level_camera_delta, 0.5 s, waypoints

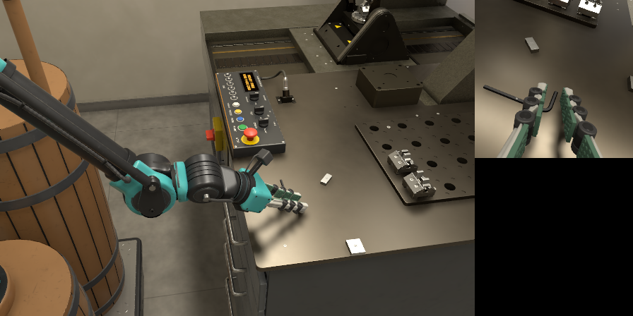R 134 689 657, 78 56 29, 35 0 -94, 21. Camera 709, 0 65 76, 100 0 0

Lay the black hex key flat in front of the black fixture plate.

R500502501500500501479
